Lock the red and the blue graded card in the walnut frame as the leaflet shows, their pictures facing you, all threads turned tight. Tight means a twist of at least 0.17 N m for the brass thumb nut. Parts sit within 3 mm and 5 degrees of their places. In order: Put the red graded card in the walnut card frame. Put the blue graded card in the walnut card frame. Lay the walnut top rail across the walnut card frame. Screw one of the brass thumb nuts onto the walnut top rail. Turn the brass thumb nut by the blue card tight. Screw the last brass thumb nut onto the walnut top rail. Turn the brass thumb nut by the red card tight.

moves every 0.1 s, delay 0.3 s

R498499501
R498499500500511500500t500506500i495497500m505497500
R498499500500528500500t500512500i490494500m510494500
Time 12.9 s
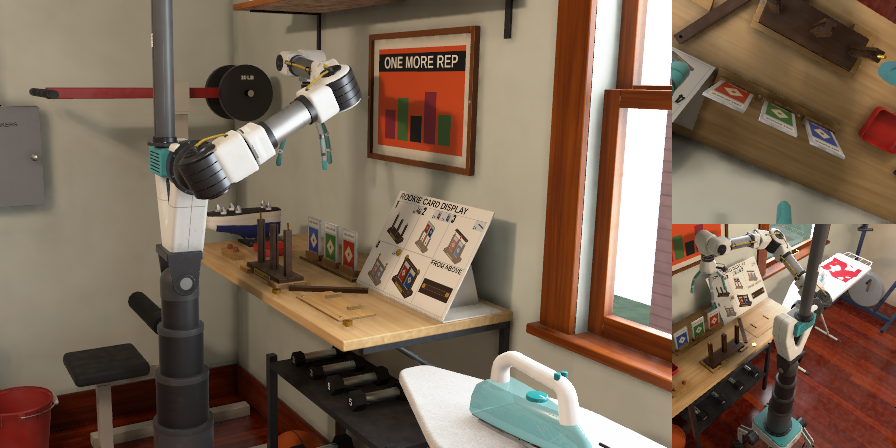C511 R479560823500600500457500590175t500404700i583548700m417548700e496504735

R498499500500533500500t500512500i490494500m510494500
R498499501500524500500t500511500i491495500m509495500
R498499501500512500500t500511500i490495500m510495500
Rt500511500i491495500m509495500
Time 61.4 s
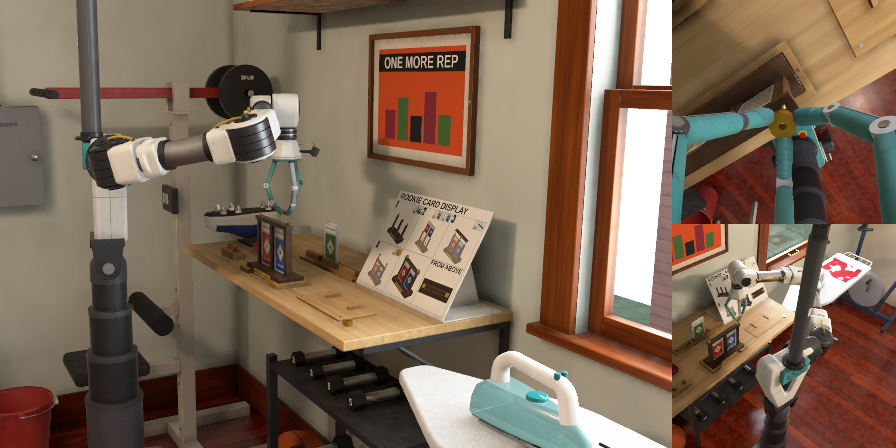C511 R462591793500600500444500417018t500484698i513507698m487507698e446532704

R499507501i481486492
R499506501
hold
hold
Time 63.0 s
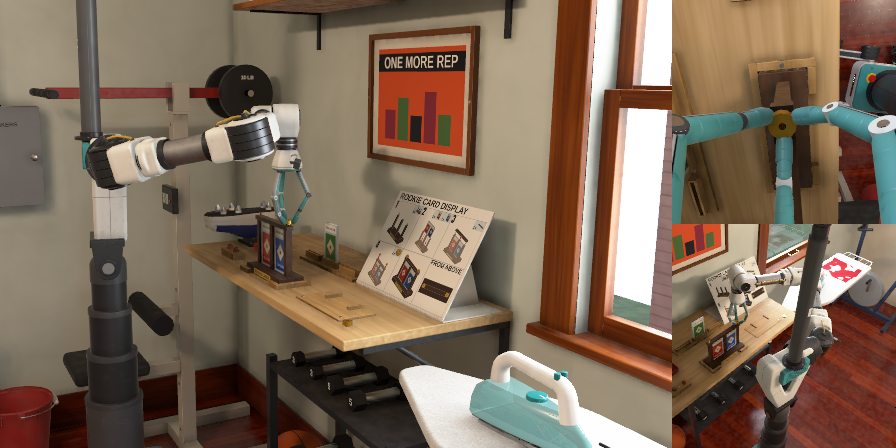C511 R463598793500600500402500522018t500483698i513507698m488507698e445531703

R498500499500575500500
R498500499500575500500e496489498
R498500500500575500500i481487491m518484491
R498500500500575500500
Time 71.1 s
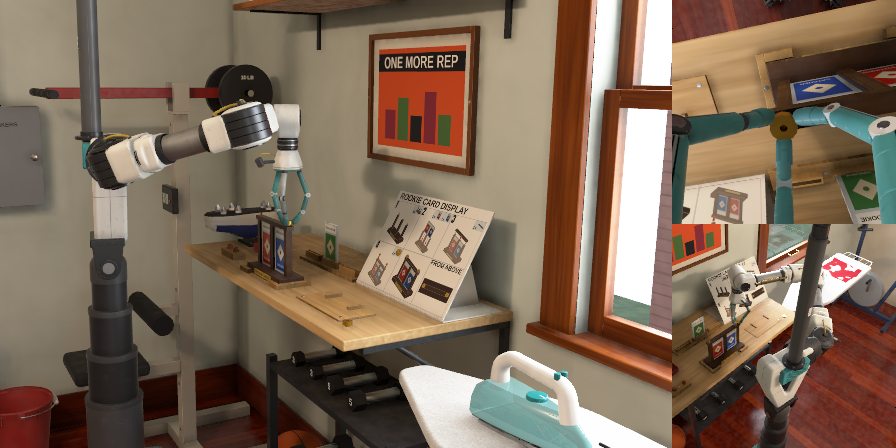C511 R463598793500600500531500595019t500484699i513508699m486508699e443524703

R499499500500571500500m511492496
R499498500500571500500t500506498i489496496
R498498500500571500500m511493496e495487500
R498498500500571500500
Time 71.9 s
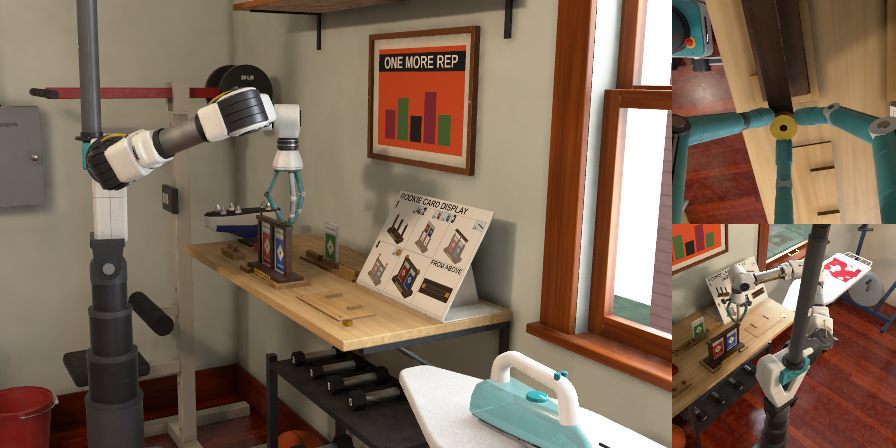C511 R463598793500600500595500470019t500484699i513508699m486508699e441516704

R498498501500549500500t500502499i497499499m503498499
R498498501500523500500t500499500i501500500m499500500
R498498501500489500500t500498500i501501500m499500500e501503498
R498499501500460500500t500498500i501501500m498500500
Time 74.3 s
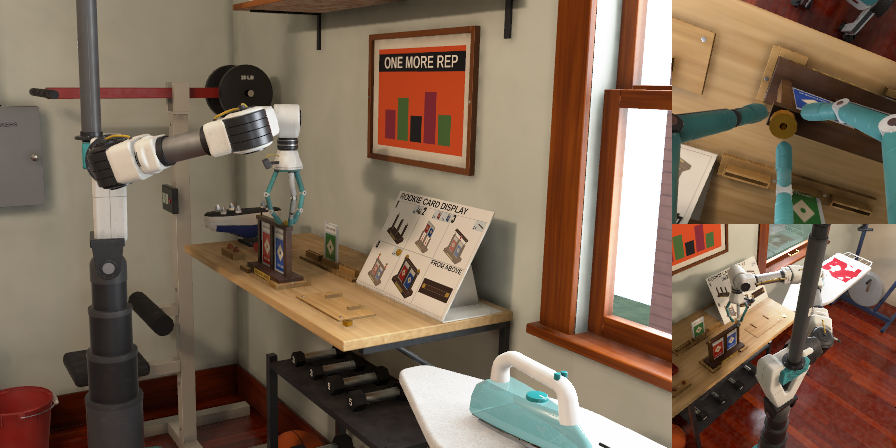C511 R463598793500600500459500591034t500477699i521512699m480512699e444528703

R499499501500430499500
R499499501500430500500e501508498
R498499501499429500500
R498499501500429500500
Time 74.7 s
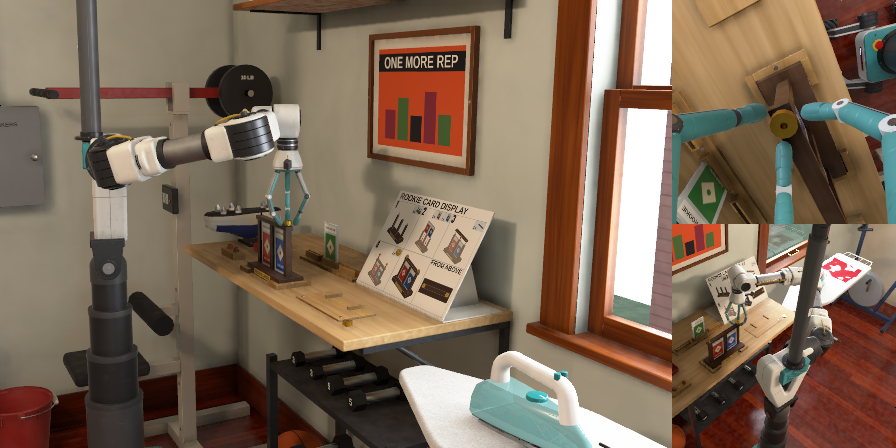C511 R463598793500600500407500536034t500477699i521512699m480512699e445531703

R498499501500429500500e501509497
R499499500500429500500
R499499500500429499500
R499499501500433499500
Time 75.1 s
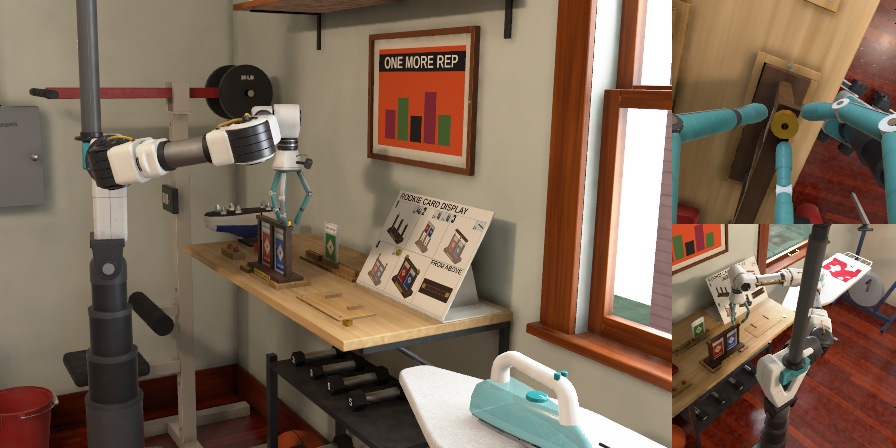C511 R463598793500600500408500460034t500477699i521512699m480512699e446534703

R498499501500451500500
R498499501500472500500
hold
hold
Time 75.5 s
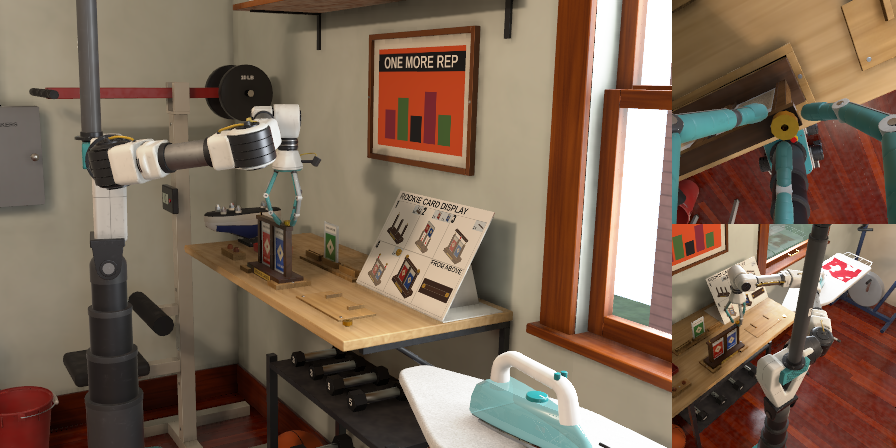C511 R463598793500600500463500407034t500477699i521512699m480512699e446537703

hold
hold
R499499500t500505500i496497500m504498500
R499499499500501500500e498496496
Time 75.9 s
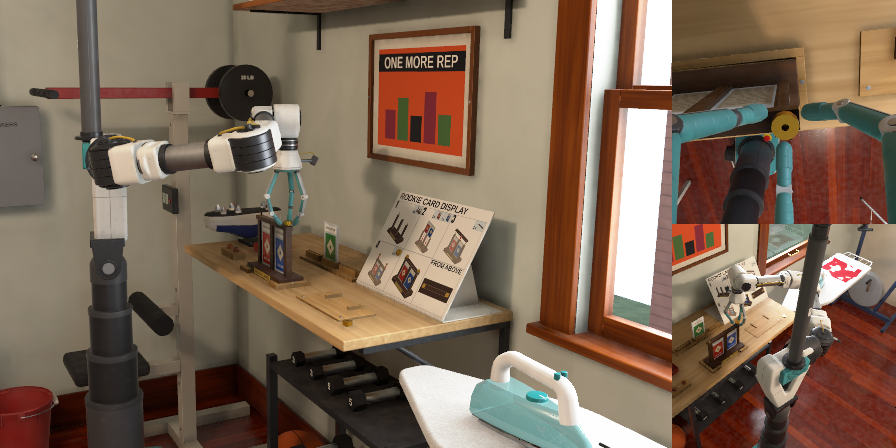C511 R463598793500600500487500401034t500477699i521512699m480512699e447538704

R499499499500502500500t500505500i496497500m504498500e498496496
Rt500501500i499500500m500499500e499499498
R498499500499502500500t500508498i491495497m509495497
R498499501499506500500t500516494i480489492m520488492
R498499501500524500500t500520493i477487490m524486490
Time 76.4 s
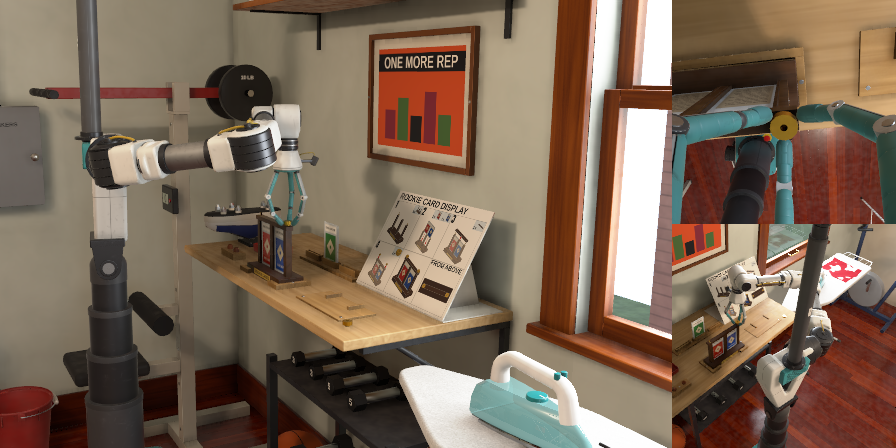C511 R463598793500600500486500401025t500482699i517509699m483510699e446537703

R499498500500544500500t500514495i484491493m517490493e498494497
R499498500500559499500t500512496i484491494m515491494
R499498500500567500500i485491494
R499498500500570500500t500514495i483490493m517491493e498493498
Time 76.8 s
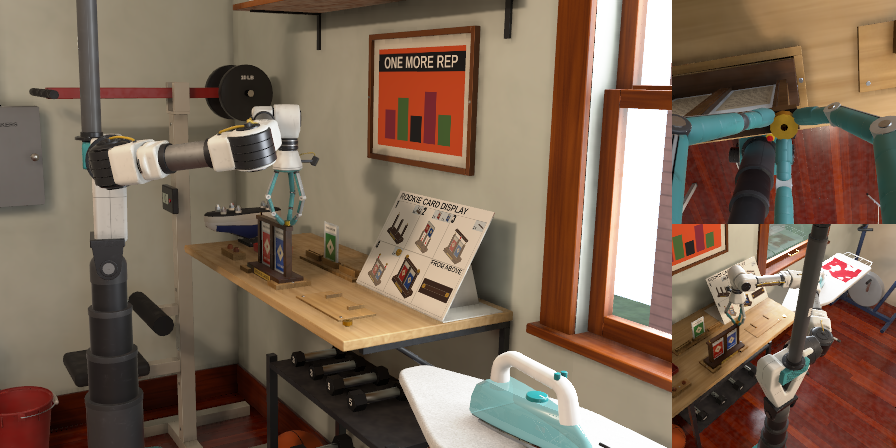C511 R463598793500600500478500402018t500485698i513508698m486508698e447537703

R499498500500571500500t500515495i482489493m518490493
R499498500500571500500e497489498
R498498500500570499500t500516494i480488491m520488491
R498498500500570499500t500517494i478488491m521488491
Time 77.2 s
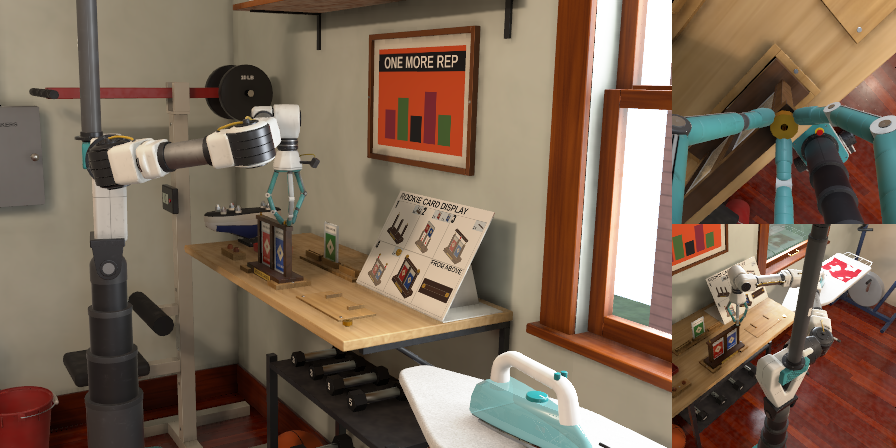C511 R463598793500600500421500438018t500484698i514508698m486508698e446535703

R498498500500571500500
R498498500500571500500e497490498
R498498500500571500500t500510497i486491495m514492495
R498498501500571500500t500511497i485490494m515491494
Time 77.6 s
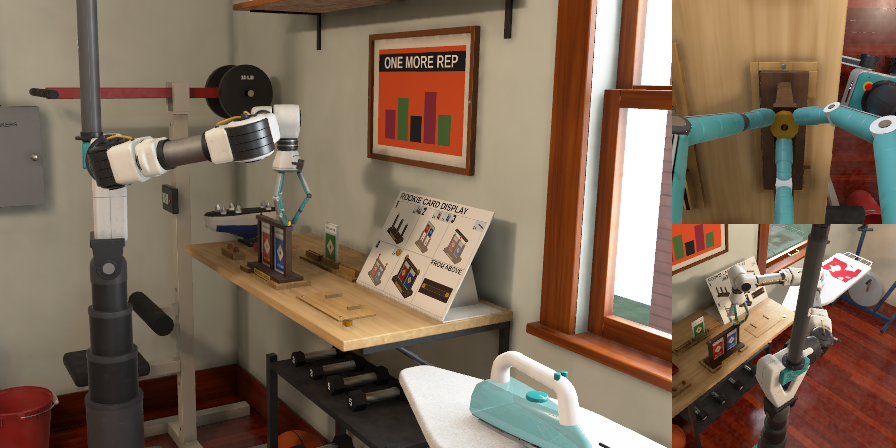C511 R463598793500600500401500512018t500485698i513508698m487508698e445532703

R498499501500571500500t500513496i482489493m517489493e497491498
R499499501500571500500t500515495i479488492m519488492
R499499501500571500500t500516494i479488491m520488491
R498498501500570500500t500510497i486492495m513492495e496488499
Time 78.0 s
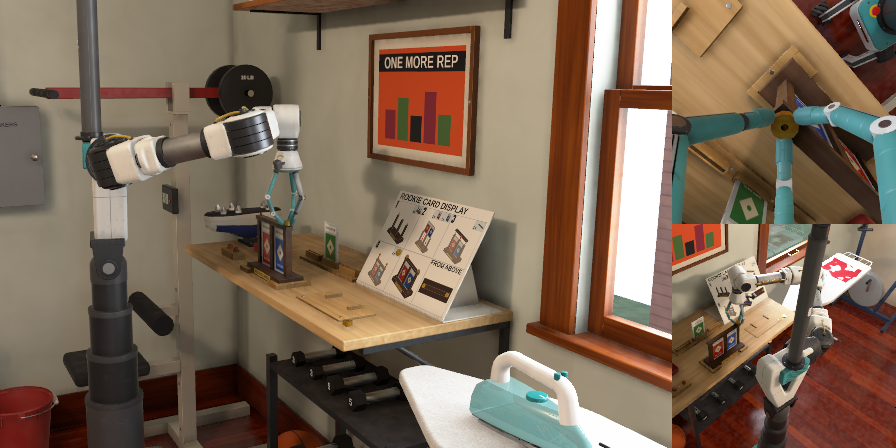C511 R463598792500600500438500578019t500484698i514508699m487508698e445529703

R498498501500570500500m512492495
R498498501500571500500
R498499501500571500500
R499499501500571500500t500511497i485492494m514492495e496489499
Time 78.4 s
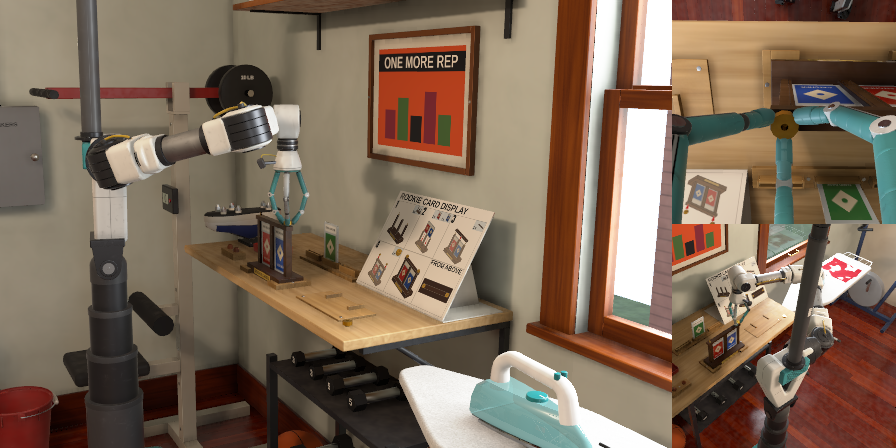C511 R463598792500600500511500599018t500485698i514508699m487508698e444525703

R499499501500571500500t500513496i483491493m516490494
R498498501500571500500t500514495i480490492m517489493
R498498501500571500500t500510497i486493495m511493496e495488499
R499498501500571499500i487493495
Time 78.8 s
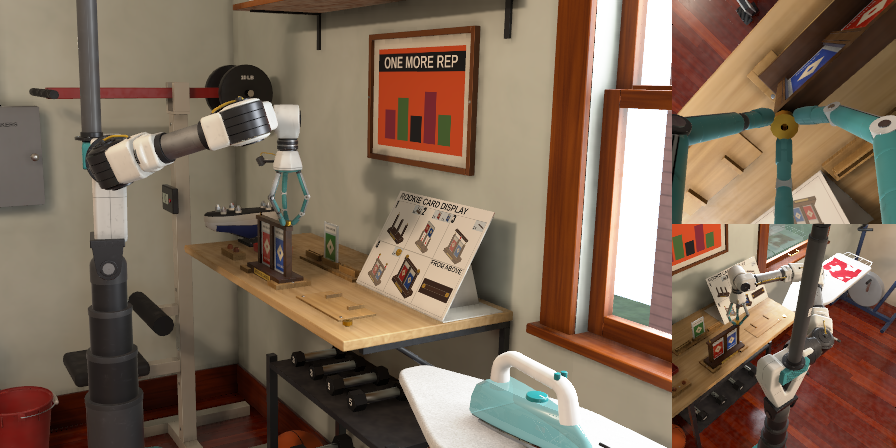C511 R463598792500600500578500562019t500484699i514508699m487508698e443522703

R499499501500570499500
R499499501500570499500e495487500
R499499500500571500500
R499498500500571500500e494485502
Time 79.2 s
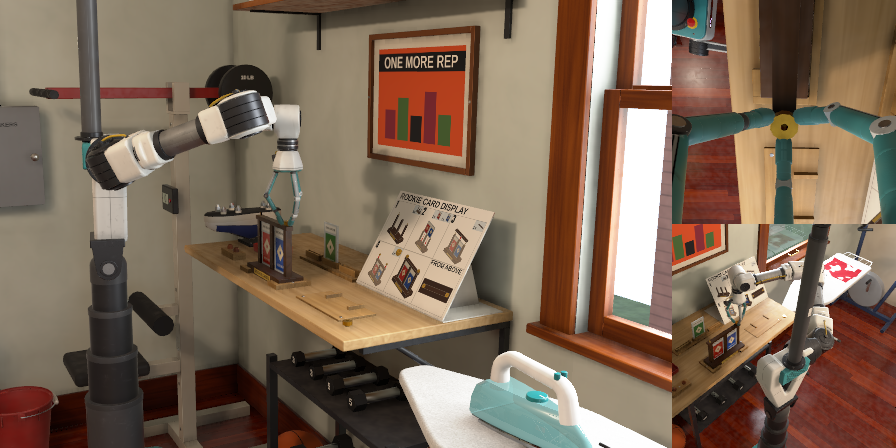C511 R463598792500600500599500489019t500484699i514508699m486508699e441517704

R499499501500567500500t500508497i489495496m510494496
R499499501500548500500t500503499i496498499m503498499
R498499500500523500500t500499500i501500500m499500500
R499498500500489499500t500499500i501501500m499501500
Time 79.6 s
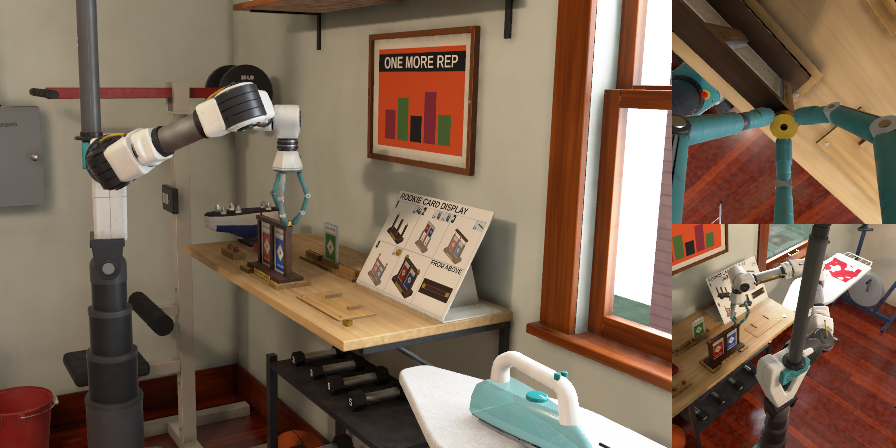C511 R463598792500600500563500422019t500484699i514508699m486508699e440513705

R499499500500460499500t500498500i502501500m499501500e502508495
R499499501500442500500t500498500i502501500m498501500
R498499501500433500500t500496500i504502500m497502500
R498499501500430500500e505515495
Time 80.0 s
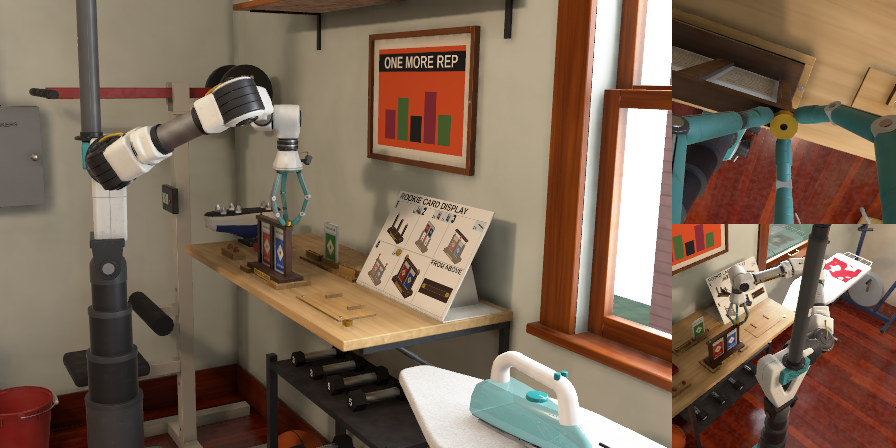C511 R463598792500600500532500405022t500482699i515508699m485508699e439511705

R498499501500429500500t500497500i503502500m497502500
R498499501500429500500
R498499501500429500500i501501501e504514496
R499499501500429500500
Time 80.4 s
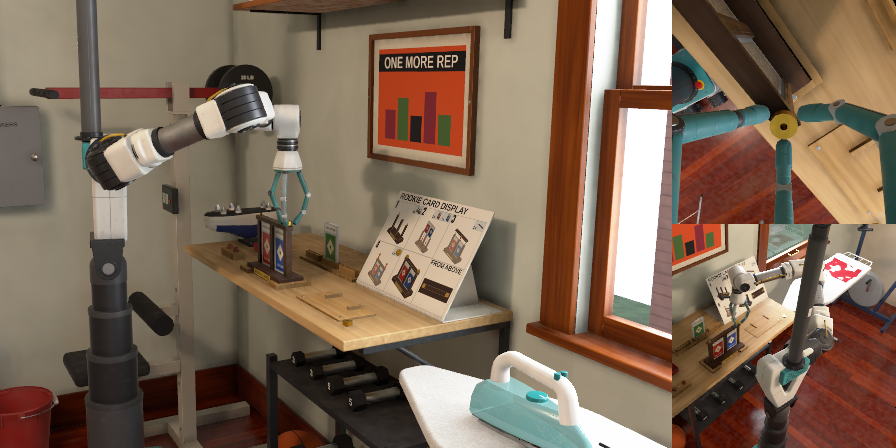C511 R463598792500600500584500446030t500478699i519510699m482510699e440515704

R499498500500429500500
R499499500499429500500m499500501
R499499501499429500500e503511497
R498499501500429500500
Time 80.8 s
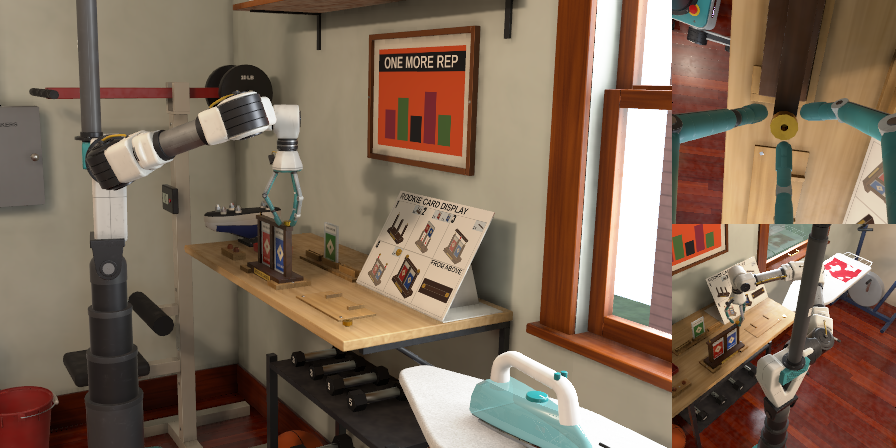C511 R463598792500600500598500522034t500477699i521512700m480511699e442519703

R498499501500430500500
R498499501500430500500
R499499501500429499500e503512499
R499499501500429499500
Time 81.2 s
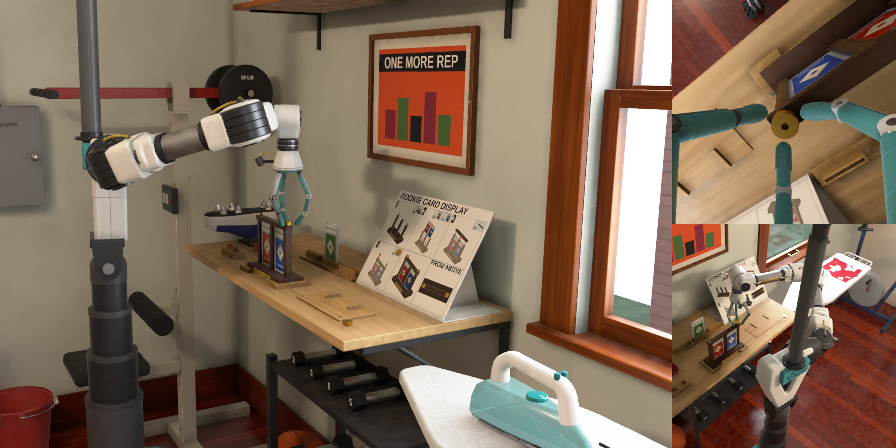C511 R463598792500600500554500584034t500477699i520512700m479512700e443523703

R498499501500429500500
R498499501500429500500e502510498
R499499501500429500500
R499499501500429499500
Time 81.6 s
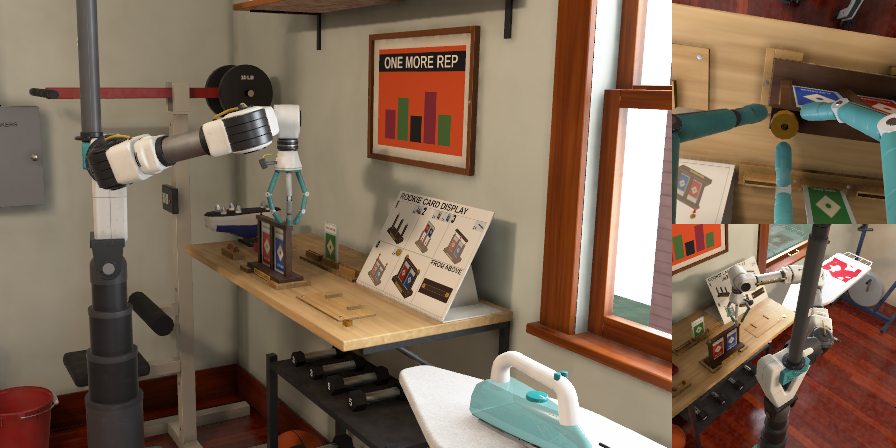C511 R463598792500600500479500598034t500477699i520512700m479512700e444527703

R498499500500429499500e502511499
R498499500500429500500
R499498500499429500500e501508498
R499499501499429500500
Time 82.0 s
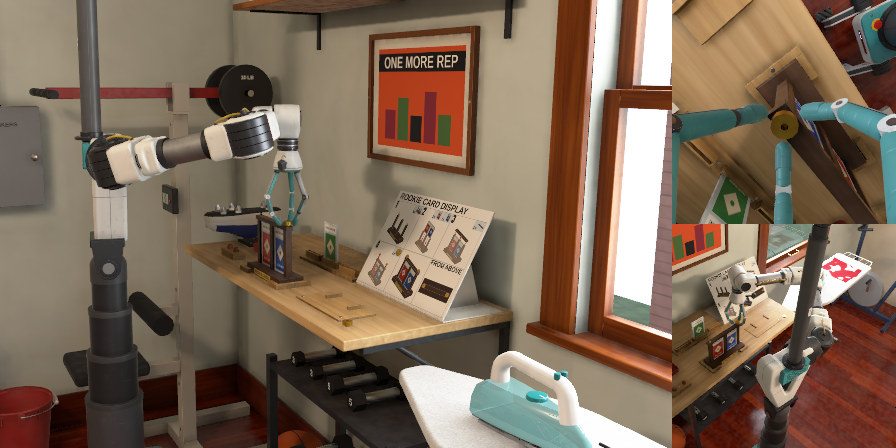C511 R463598792500600500416500554034t500477699i520512700m479512700e445530703

R499499502500429499500
R498499501500429500500e501509498
R498499501500429500500
R498499500500429500500
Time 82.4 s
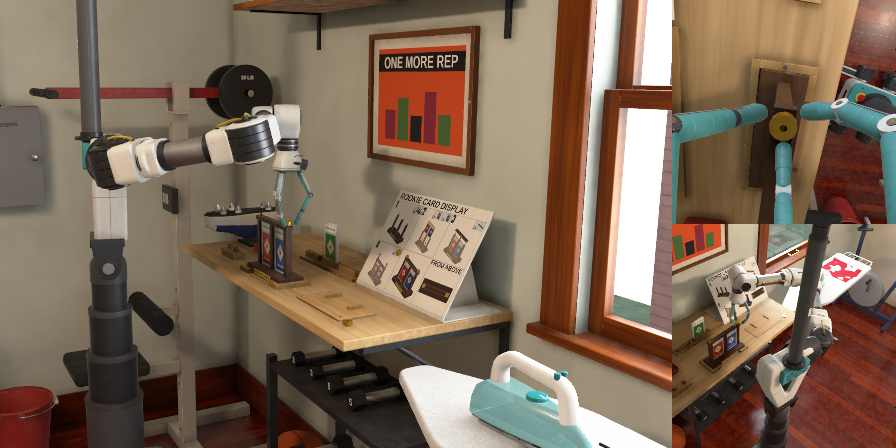C511 R463598792500600500402500478034t500477699i520512700m479512700e446533703

R498499501500433500500e501509498
R499499501500451500500
R499499501500472500500
hold
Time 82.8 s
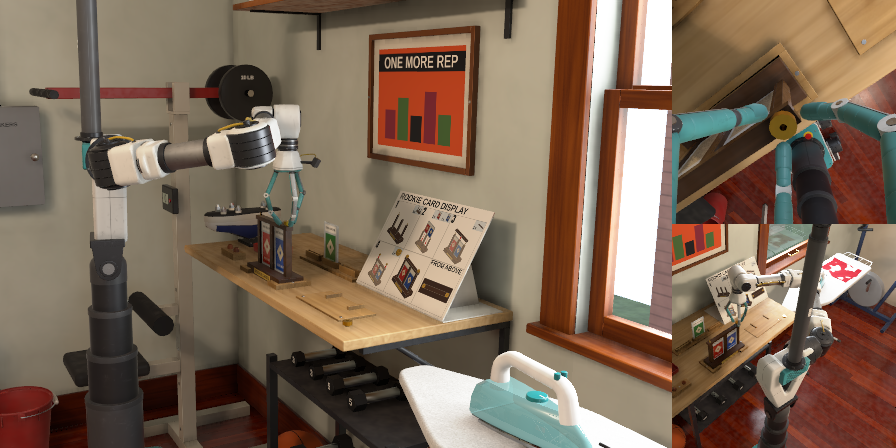C511 R463598792500600500446500416034t500477699i520512700m479512700e446536703

hold
hold
hold
R498499500t500504501i495497500m505497500
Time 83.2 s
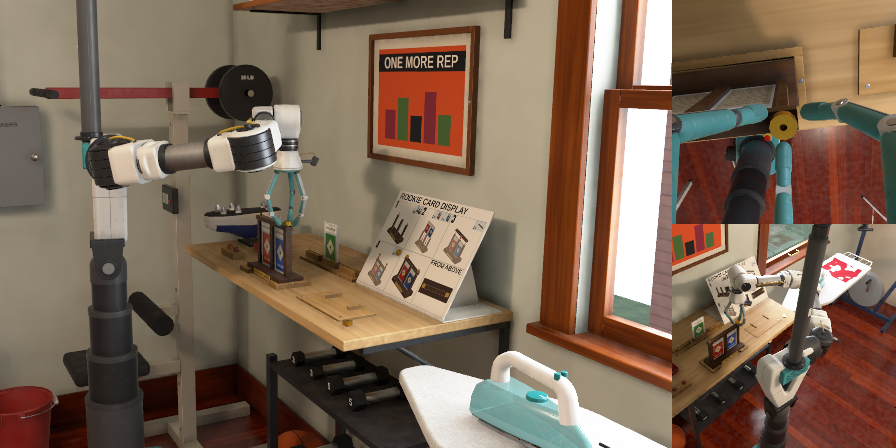C511 R463598792500600500486500401034t500477699i520512700m479512700e447537703

R498499500500501499500
R498498500500502499500t500504501i495497500m505497500
R498498501500503500500t500503499i496498499m505498499
Rt500511496i487492495m514493495
R498499501500506500500t500504499i496498499m504498499
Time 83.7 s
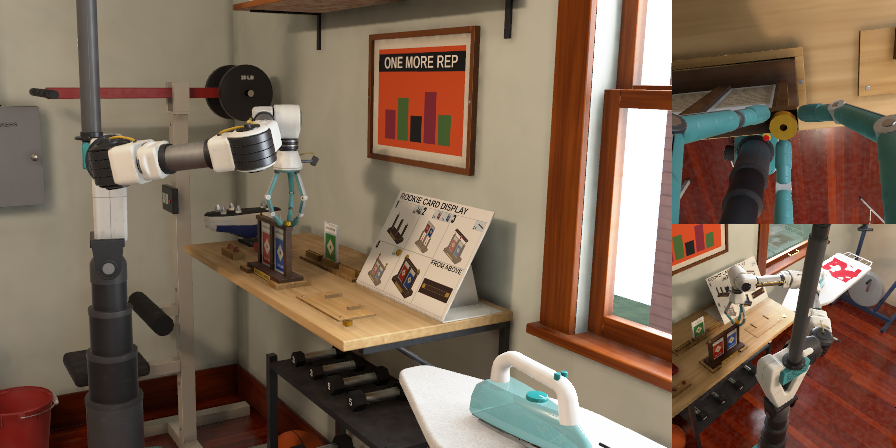C511 R463598792500600500487500401027t500480700i517509700m483509700e447538703

R498499501500523500500t500506498i492495497m507495497
R498499501500544500500t500511497i486492495m513492495e498494497
R499499501500559500500t500513496i483491494m515489494
R499499501500567500500
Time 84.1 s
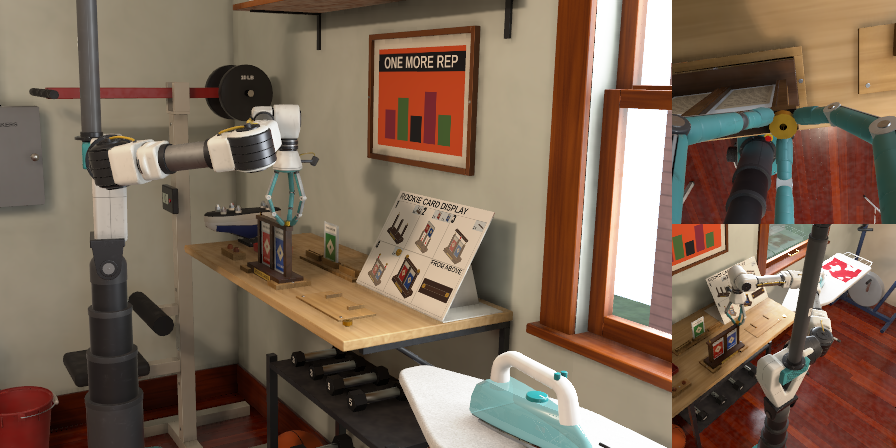C511 R463598792500600500483500401020t500483699i514508699m486508699e447537703

R499499501500570500500t500511496e498493498
R499499501500571500500t500510497i486492495m512490495
R499498501500571500500e497490497
R499498501500571500500
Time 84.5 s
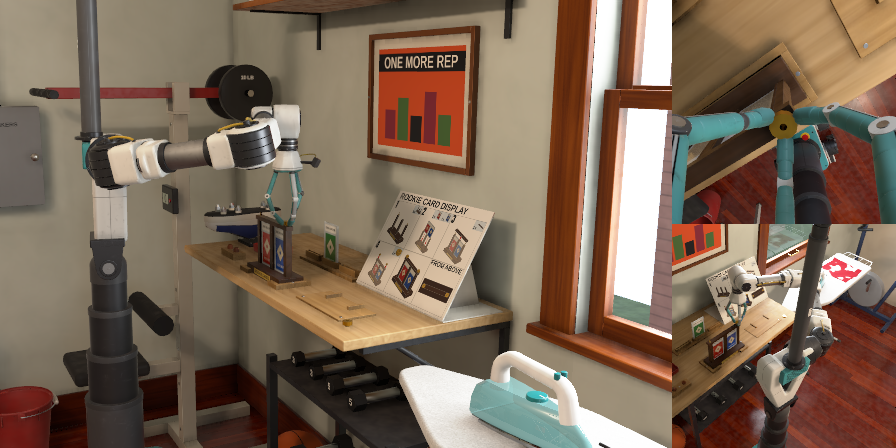C511 R463598792500600500434500424018t500484699i513508699m487509699e446536703

R499499501500571500500m512490495
R499499500500571500500e497491498
R498499500500571500500
R498499500500571500500t500509497i487493495m511490495
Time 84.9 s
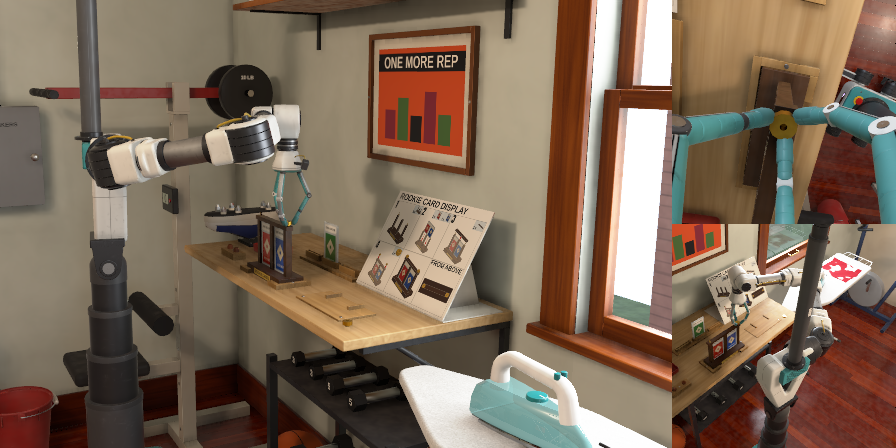C511 R463598792500600500400500493018t500484699i513508699m487509699e446533703

R499499500500570500500e497490498
R499499500500570500500
R499498500500571500500i487492495m512489495
R499499500500571500500t500510497i486491494m514489494e497491499
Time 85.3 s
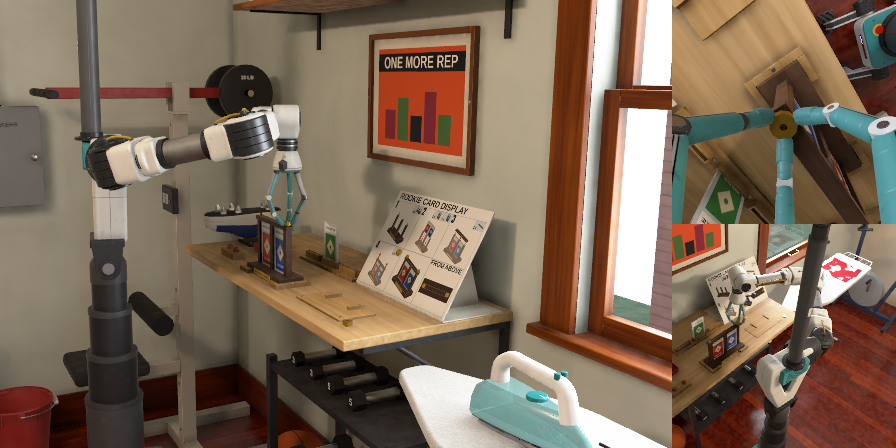C511 R463598793500600500424500565019t500484699i513508699m487508699e445530703

R499498500500571500500i485491494
R498498500500571500500e496488500
R498499500500571500500i485491494m513488494
R498499500500571500500
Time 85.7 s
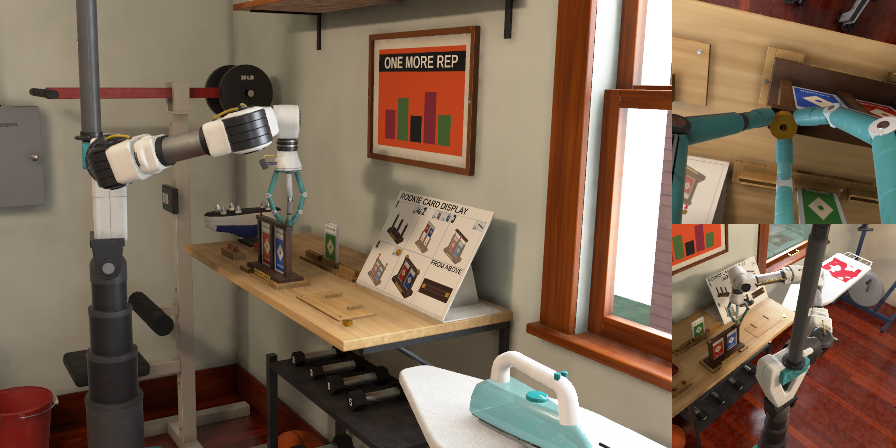C511 R463598793500600500492500600019t500484699i513508699m487508699e444527703

R498499500500571500500e496489500
R498498500500571500500
R498498500500571500500
R498499500500571500500e496488500
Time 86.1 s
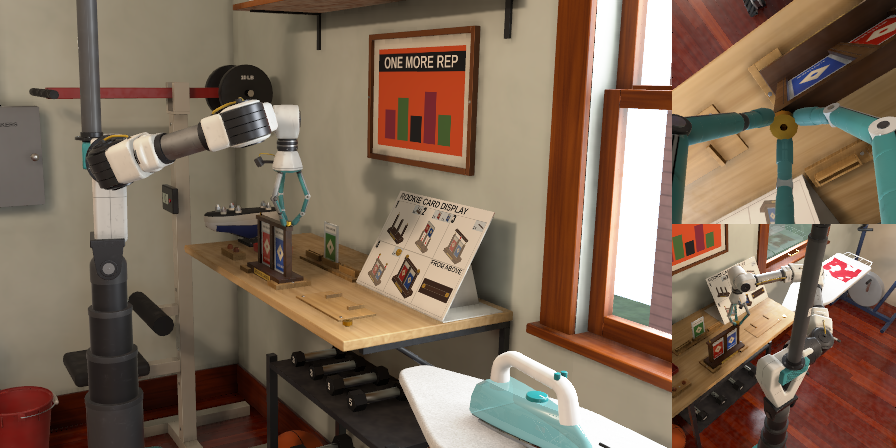C511 R463598793500600500565500576018t500484699i513508699m487508699e443523703

R498499501500571500500
R498499501500570500500e495486501
R498499501500570500500
R498499501500571500500
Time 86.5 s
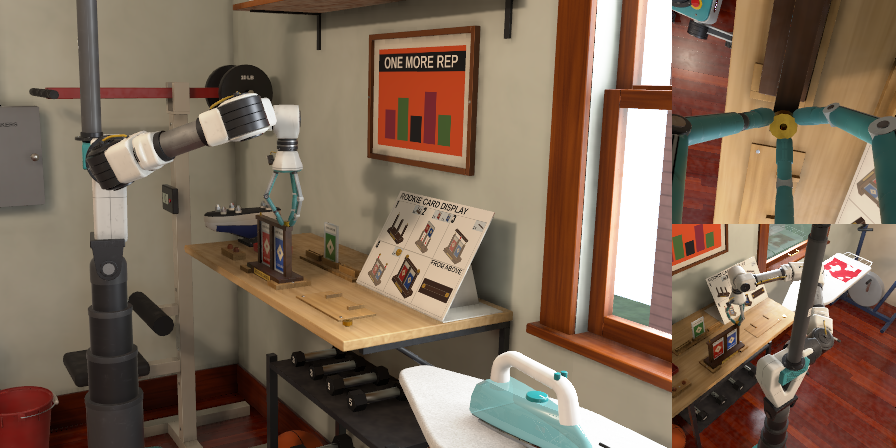C511 R463598792500600500600500508018t500484699i513508699m487508699e442519703

R498498501500571500500e494486501
R498498501500567500500t500508498i489493496m510491496
R498498501500548499500t500503499i496498499m503497499
R498498501500523499500t500499500i500501500m499500500
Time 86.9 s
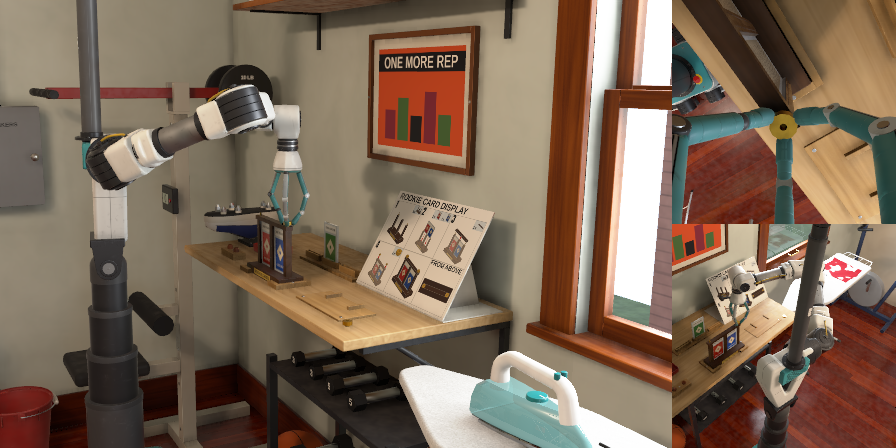C511 R463598792500600500576500435018t500484699i513508699m487508699e440515704

R498499501500489499500t500499500i501501500m499501500
R499499501500460500500t500498500i501501500m498500500e503509496
R499499501500441500500t500498500i502501500m498501500
R499499501500432500500t500495500i505502500m495502500
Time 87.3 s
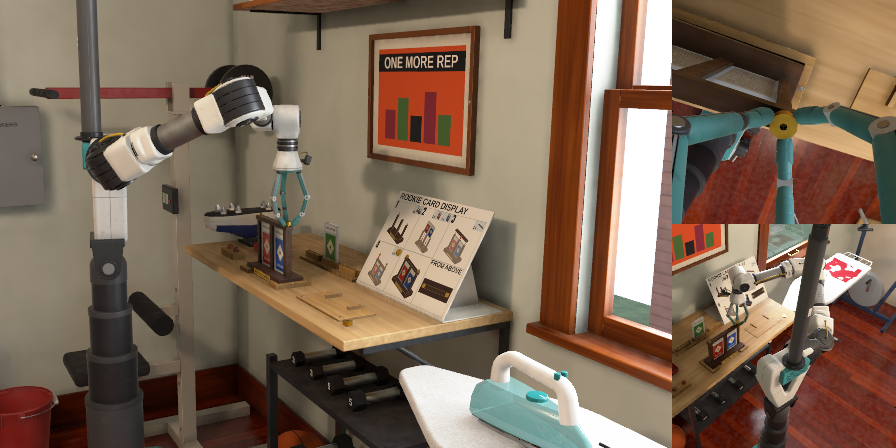C511 R463598792500600500528500404021t500483699i514508699m486509699e439511705

R498499501500429500500e505516495
R499499500499428500500m497502500
R499499500499428500500
R499499501500428500500t500499500i501500500e504514496
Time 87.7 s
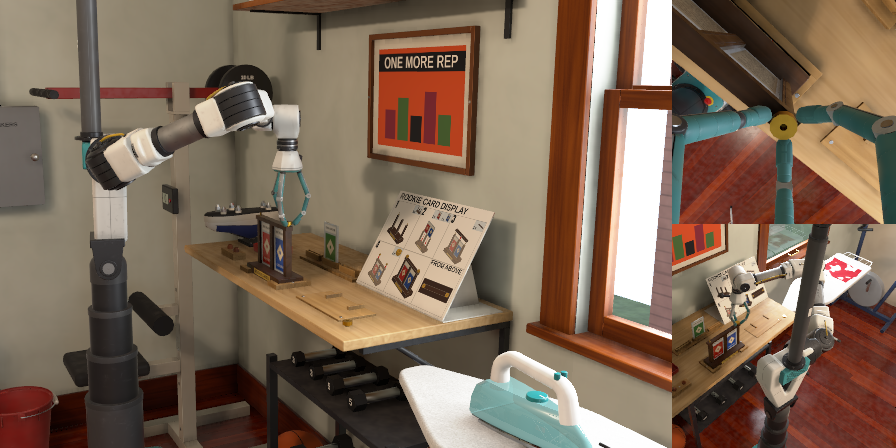C511 R463598792500600500572500431027t500480699i517510700m483510699e440514704

R498499501500428500500m499500500
R498499501500428500500
R498499501500428500500e504514497
R499499501500428500500
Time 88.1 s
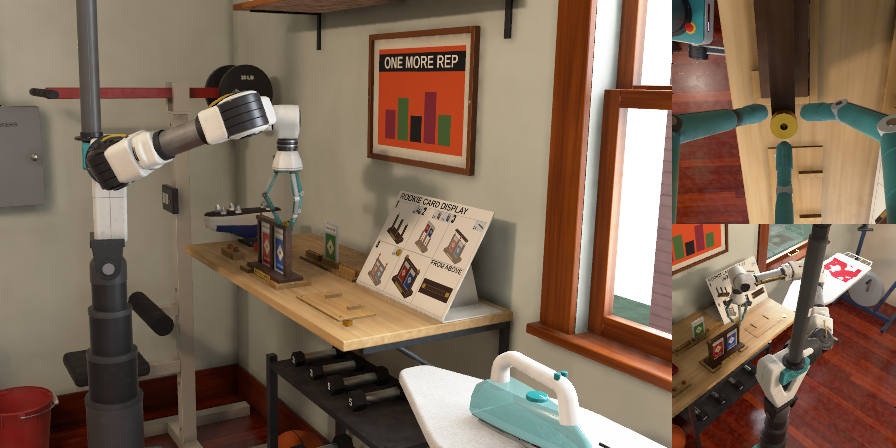C511 R463598792500600500600500503034t500477699i520512700m480512699e442519704

R499499501500428500500
R499499501500428500500e503511498
R498499500500428499500
R498498501500428499500
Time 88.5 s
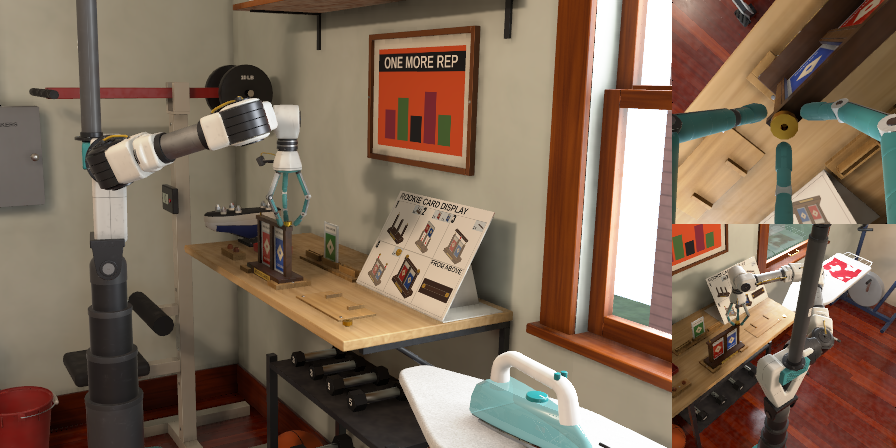C511 R463598792500600500568500574035t500476699i521512700m479512699e443523703

R498499501500428499500e502511498
R499499501499428500500
R499499501499428500500
R498499501499428500500e502510498
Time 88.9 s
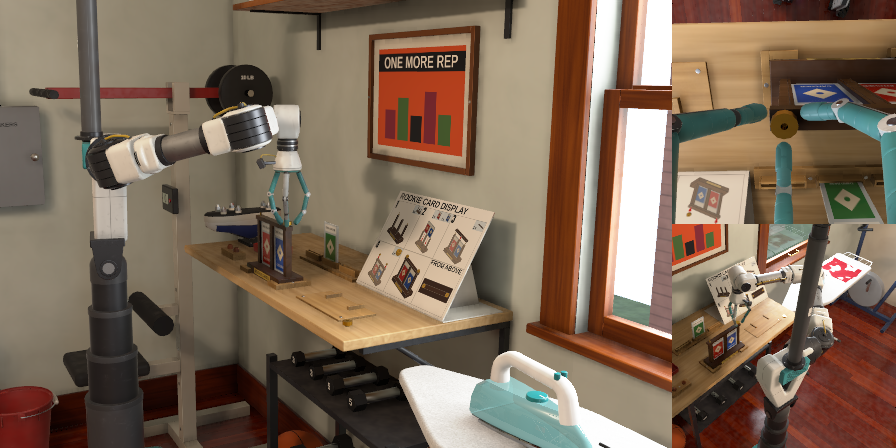C511 R463598792500600501495499600035t500476699i521512700m479512699e444526703

R498499500500428500500
R498499500500428500500
R498499501500428500500e502512498
R499499501500428499500
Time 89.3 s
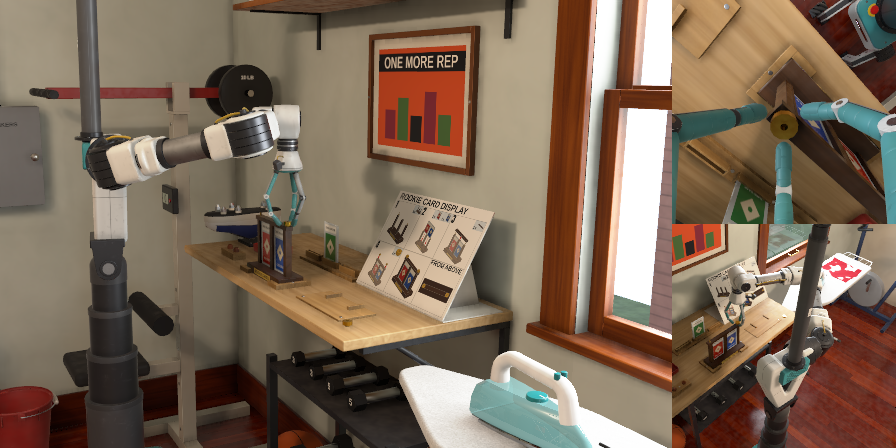C511 R463598792500600500425500566035t500476699i521512700m479512699e445530703

R499499501500428499500e501509498
R499499501500432500500
R499499500500450500500
R498499501
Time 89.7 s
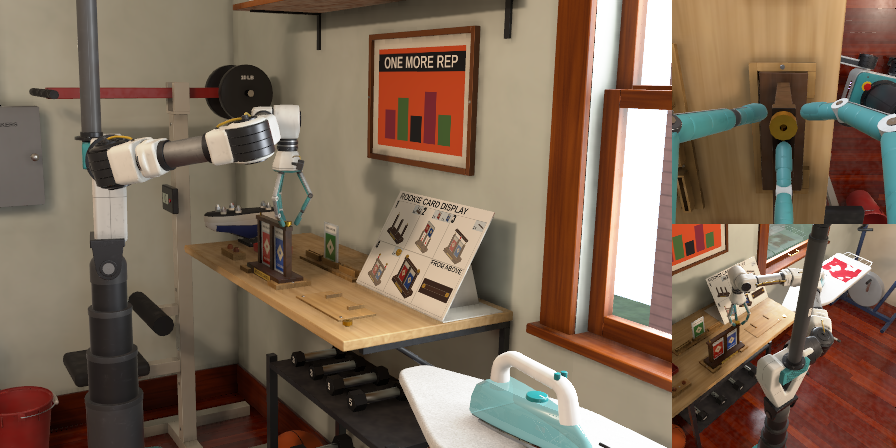C511 R463598792500600500400500492035t500476699i521512700m479512699e446533703

R498499501500488500500
hold
hold
hold
